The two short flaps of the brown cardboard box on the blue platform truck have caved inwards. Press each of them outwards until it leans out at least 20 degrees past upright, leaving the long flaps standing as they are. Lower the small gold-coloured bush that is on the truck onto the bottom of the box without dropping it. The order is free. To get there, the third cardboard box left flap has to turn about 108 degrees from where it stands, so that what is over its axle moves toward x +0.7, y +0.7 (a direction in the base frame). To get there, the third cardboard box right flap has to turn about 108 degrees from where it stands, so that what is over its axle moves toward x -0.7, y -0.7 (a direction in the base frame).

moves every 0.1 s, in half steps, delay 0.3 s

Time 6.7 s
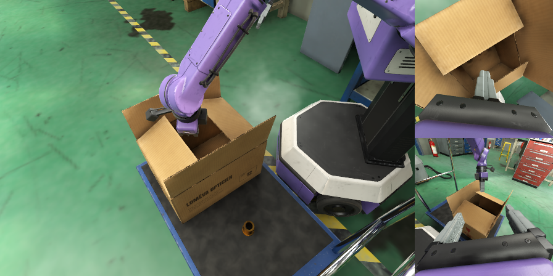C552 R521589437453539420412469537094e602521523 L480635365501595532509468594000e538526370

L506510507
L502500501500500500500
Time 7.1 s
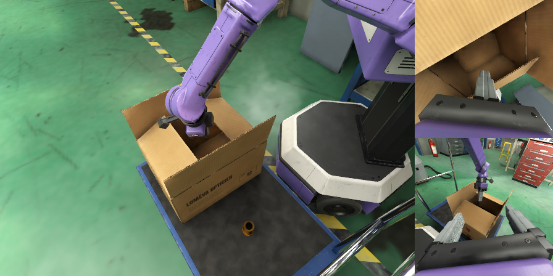C552 R521589437453539420412469537094e602521523 L487646372514593534505465594000e535535372

L504530512
L509560527
L519582541e487544500
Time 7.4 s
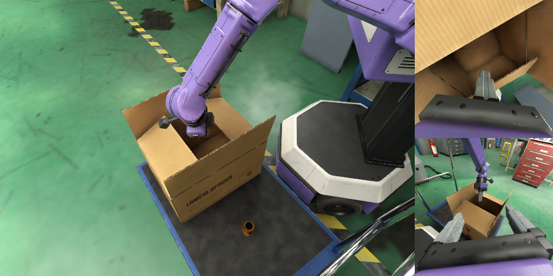C552 R521589437453539420412469537094e602521523 L487646372514593534505466594000e535536372

L528574546e491534501
L539534544501496503500e501496503
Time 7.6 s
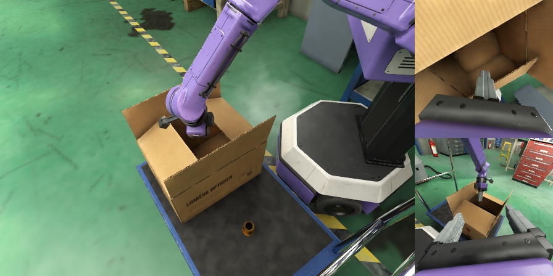C552 R521589437453539420412469537094e602521523 L487647372513593533505466594000e535536372

L550490544501494503500e514454503
L550446538503488503500e525414494
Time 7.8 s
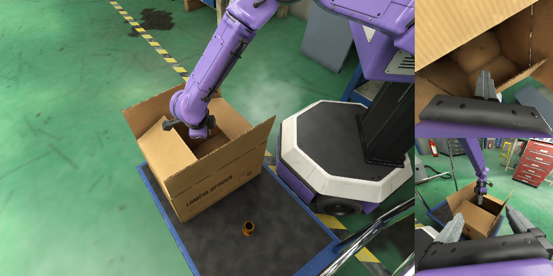C552 R521589437453539420412469537094e602521523 L488654376514593533505466594000e534541373

L549420535505484504500e531398484
L551414536505482504500e542396485
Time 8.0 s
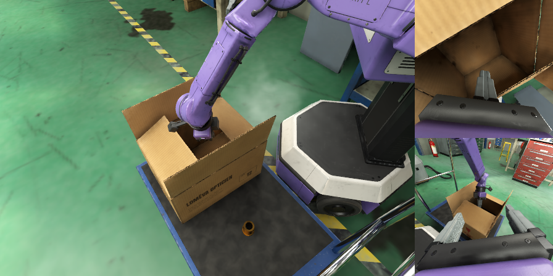C552 R521589437454539420412469536094e602521523 L491659380514593534505465594000e534542373

L556416540505482504500e547398481
L566428546507482505500e547410477
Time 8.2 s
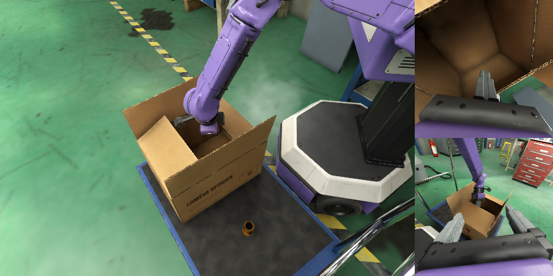C552 R521589437454539420412470536094e602521523 L495656383512593535502465594000e535536372

L572440552508480503500e546420474
L581458557509478503500e539438474
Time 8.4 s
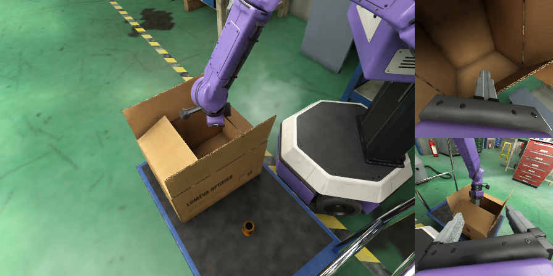C552 R521589437454539420412469536094e602521523 L499648386508593537498463593000e538526371

L585474559509478503500e527454467
L589492560511476504500e509472463
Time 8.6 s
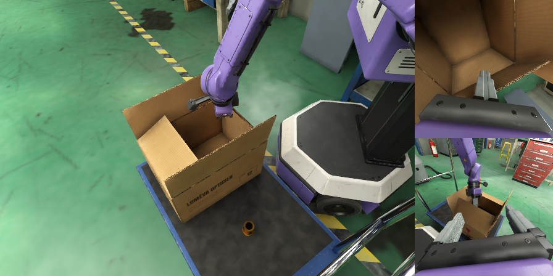C552 R521589437454539420412469536094e602521523 L504642390504592538493462592000e543518369

L589508558510476502500e507490494
L588526556511476500500
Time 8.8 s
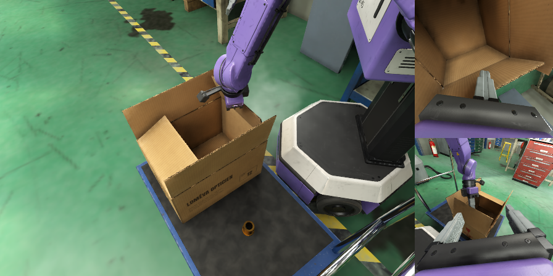C552 R521589437454539420412469536094e602521523 L511638394501591541488459591000e546512367

L578538548510478502500e517524581
L552532532508484503500e514524567
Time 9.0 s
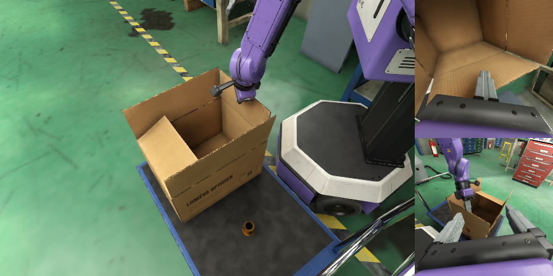C552 R521589437454539420412469536094e602521523 L518636400496590544482456588000e548509364

Le506516536
L505506504
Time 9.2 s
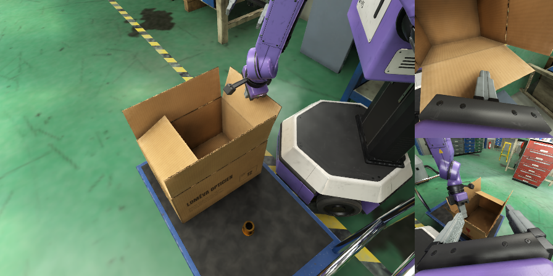C552 R521589437454539420412469536094e602521523 L526638405493588546476453585000e549509366

hold
hold
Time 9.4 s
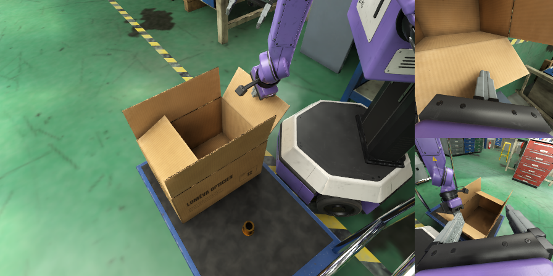C552 R521589437453539420412469537094e602521523 L532642408489587548472451583000e550511373

hold
L461500473490492505500e486496469
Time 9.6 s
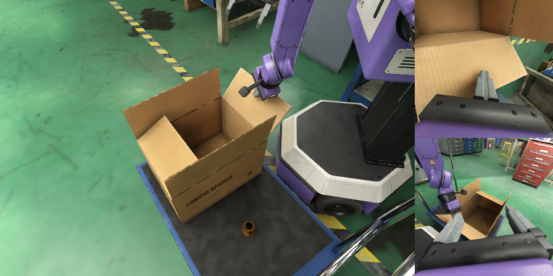C552 R521589437454539420412469536094e602521523 L532642409488587549471450582000e550512375

L423500444478486507500e482492457
L390498421471480511500e484492456
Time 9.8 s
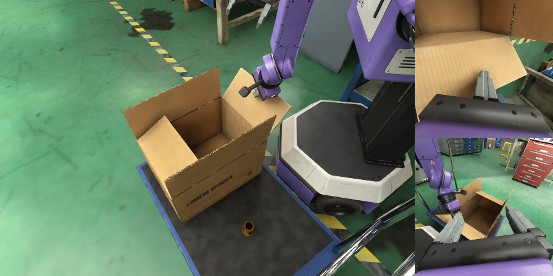C552 R521589437454539420412469536094e602521523 L532642409488587549471450582000e550512375

L382496414468478512500e491494471
L380494414467476514500
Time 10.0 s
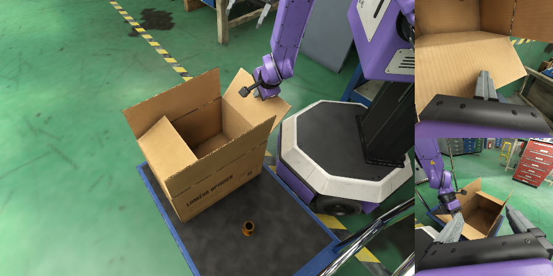C552 R521589437453539420412469537094e602521523 L531642408487587548471451582000e550512374

L381494412469476516500
L381498412469476516500
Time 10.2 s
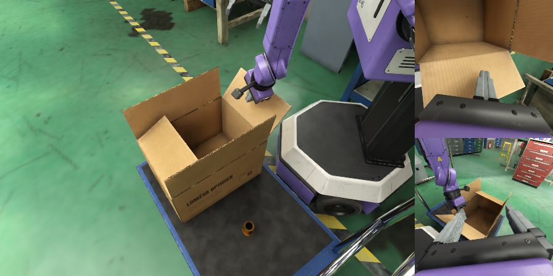C552 R521589437453539420412469537094e602521523 L522642402483590540467457584000e548511369

L381502412470476517500
L380510415470476519500
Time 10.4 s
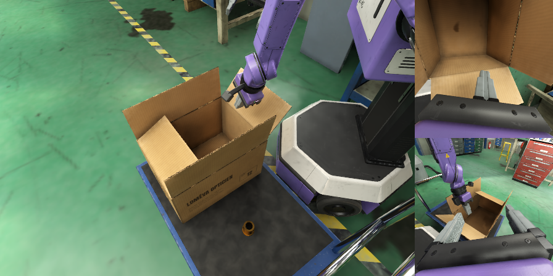C552 R521589437453539420412469537094e602521523 L512642394477593530463463586000e547511367

L384522421472478519500
L402546443477484515500
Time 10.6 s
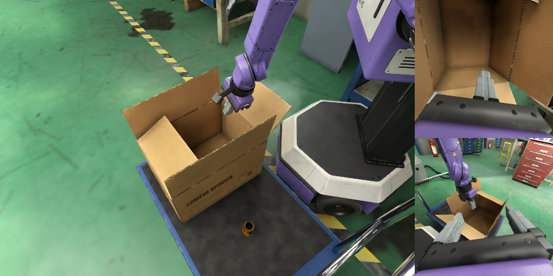C552 R521589437453539420412469537094e602521523 L502642387471594520459469586000e546512367

L423568465483488511500
L439582480
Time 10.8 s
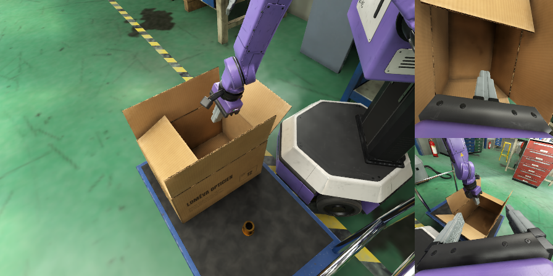C552 R521589437453539420412469537094e602521523 L492642380466593510454474585000e545515368

L445580486
L441552481499500504500
